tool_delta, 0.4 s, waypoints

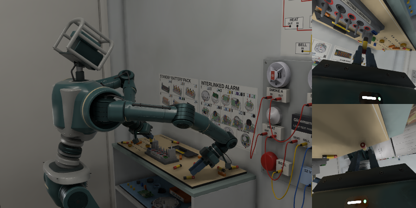R 142 599 1518, -77 63 -9, 12 0 -99, 25. L -51 526 1840, 45 62 65, -85 8 52, 13. Base. Camera 646, -1 19 98, 100 3 0

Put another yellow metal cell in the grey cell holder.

R500500500500500500500 L504491507500499511487 B500500500
